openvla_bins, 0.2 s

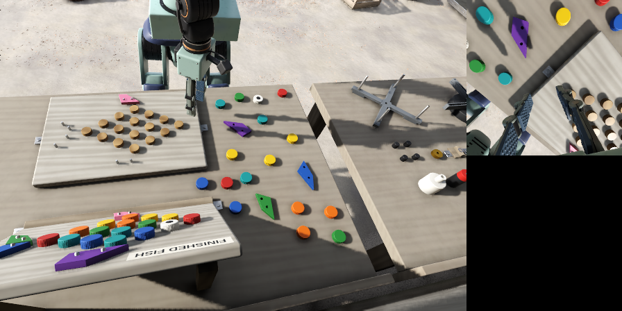R -106 -153 758, -13 54 83, -31 78 -55, 52. Base. Camera 639, 13 -54 -83

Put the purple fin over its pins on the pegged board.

163 136 129 126 137 146 97 128 128 128
